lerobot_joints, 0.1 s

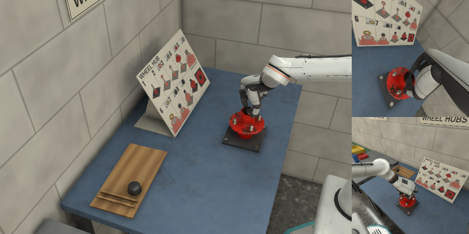R joints 6 -14 122 -48 57 46, 516 -125 133, 0 1 -100, 64 -77 -1, 9, tips 26 46 154, 25 88 156, 9 64 89, -14 61 79, -31 59 72. Torso joints 364. Base. Camera 263 965 1015, 36 -68 -64, -90 -44 -3
{"j1.pos": 6.3, "j2.pos": -13.7, "j3.pos": 122.1, "j4.pos": -48.3, "j5.pos": 56.5, "j6.pos": 46.5, "grip.pos": 7, "thumb_x.pos": 26.0, "thumb_y.pos": 45.5, "thumb_z.pos": 153.7, "index_x.pos": 25.5, "index_y.pos": 88.0, "index_z.pos": 156.2, "middle_x.pos": 8.9, "middle_y.pos": 64.0, "middle_z.pos": 88.7, "ring_x.pos": -14.1, "ring_y.pos": 60.9, "ring_z.pos": 79.3, "little_x.pos": -31.1, "little_y.pos": 58.9, "little_z.pos": 71.9, "t1.pos": 364.3, "forward.pos": 0.0, "left.pos": 0.0, "turn_left.pos": 0.0}

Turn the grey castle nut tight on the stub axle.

{"j1.pos": 1.1, "j2.pos": -7.5, "j3.pos": 116.5, "j4.pos": -60.2, "j5.pos": 75.1, "j6.pos": 65.0, "grip.pos": 0, "thumb_x.pos": 25.3, "thumb_y.pos": 53.2, "thumb_z.pos": 150.3, "index_x.pos": 26.3, "index_y.pos": 77.5, "index_z.pos": 151.8, "middle_x.pos": 8.8, "middle_y.pos": 64.0, "middle_z.pos": 88.6, "ring_x.pos": -14.5, "ring_y.pos": 60.6, "ring_z.pos": 79.3, "little_x.pos": -30.4, "little_y.pos": 58.6, "little_z.pos": 72.4, "t1.pos": 364.3, "forward.pos": -0.1, "left.pos": -0.1, "turn_left.pos": 0.0}
